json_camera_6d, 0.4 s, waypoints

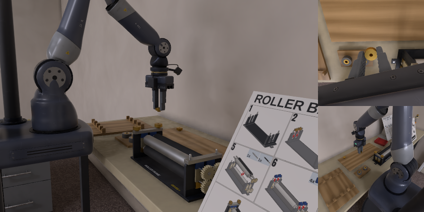R 0 3 1111, -1 98 17, 70 13 -70, 25. Base. Camera 337, 0 -99 -17
{"arm": {"position": [0.000, 0.003, 1.111], "rotation": [0.711, -0.118, 0.693, 0.703, 0.128, -0.700], "gripper": 0.025}, "base": [0.000, 0.000, 0.000]}

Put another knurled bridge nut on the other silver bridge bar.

{"arm": {"position": [0.050, 0.013, 0.972], "rotation": [0.424, -0.146, 0.894, 0.906, 0.077, -0.417], "gripper": 0.015}, "base": [0.000, 0.000, 0.000]}
